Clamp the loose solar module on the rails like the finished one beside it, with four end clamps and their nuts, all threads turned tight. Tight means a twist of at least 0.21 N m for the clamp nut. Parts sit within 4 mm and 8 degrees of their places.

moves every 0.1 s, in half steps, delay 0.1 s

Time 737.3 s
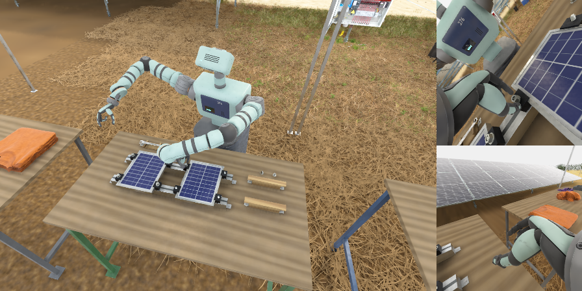C544 R350693488523572434405500468034t513507605i513571605m505536562e388653594 L462721442502600505464505407012t513478604i513443606m505463562e516663440

L504496502499400502500
L504496502499400502500
L504496502501400503500
L504496502501404503500
L503496504501426503500
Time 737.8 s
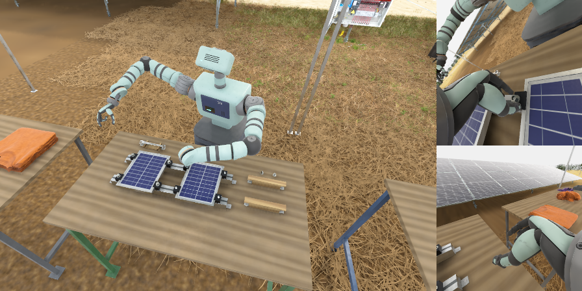C544 R350693488523572434405500468034t513507605i513571605m505536562e388653594 L462721441498600504555505416012t513478604i513443606m505463562e543672429

L501496503501452503500
L501496503499476502500
L502498501499492502500
hold
hold
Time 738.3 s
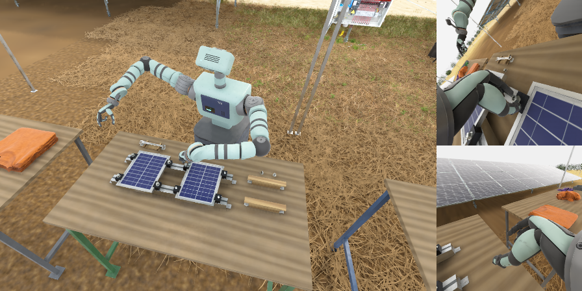C544 R350693488523572434405500468034t513507605i513571605m505536562e388653594 L462721442496600504578506438012t513478604i513443606m505463562e553672428

L504496502
hold
Lt500498500i500504499
L502498501500496500500t500496500i500507499
L501500503500492500500t500496500i500506500
Lt500496500i500504500
L504496502500498500500t500496500i500504500
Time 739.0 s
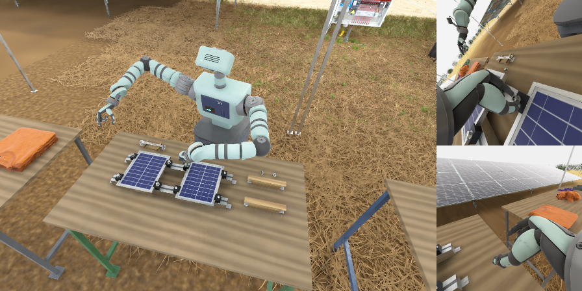C544 R350693488523572434405500468034t513507605i513571605m505536562e388653594 L462721442495600503580506440007t513475604i513448605m505463562e553672428

Lt500496500i500505500
Lt500499500i500501500
Lt501494498i501506497m500500499
Lt501489496i502512495m501500497
Lt502486495i503514494
